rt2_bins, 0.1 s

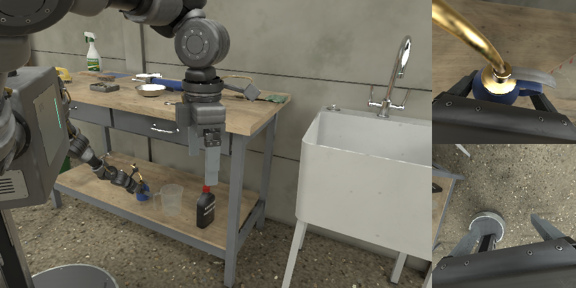R 454 -357 986, 0 0 -100, 0 -100 0, 110. L 386 640 315, 64 33 -70, 47 -88 0, 102. Camera 331 -794 1215, 30 87 -39, 95 -31 3

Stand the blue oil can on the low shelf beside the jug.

0 128 128 128 128 128 128 0 129 129 126 128 128 129 41
